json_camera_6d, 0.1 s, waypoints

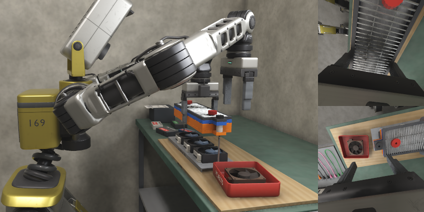R 208 -9 828, -1 99 17, -28 -16 95, 88. L 133 41 1015, -1 99 16, 97 -3 23, 90. Base. Camera 1195, 1 -99 -16
{"right": {"position": [0.208, -0.009, 0.828], "rotation": [-0.959, 0.038, -0.281, -0.284, -0.162, 0.945], "gripper": 0.088}, "left": {"position": [0.133, 0.041, 1.015], "rotation": [-0.233, -0.155, 0.960, 0.972, -0.027, 0.232], "gripper": 0.090}, "base": [0.000, 0.000, 0.000]}

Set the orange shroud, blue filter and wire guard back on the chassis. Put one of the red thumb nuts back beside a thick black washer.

{"right": {"position": [0.207, -0.009, 0.829], "rotation": [-0.959, 0.038, -0.281, -0.284, -0.162, 0.945], "gripper": 0.088}, "left": {"position": [0.133, 0.043, 1.016], "rotation": [-0.238, -0.158, 0.958, 0.971, -0.026, 0.237], "gripper": 0.082}, "base": [0.001, 0.000, 0.000]}
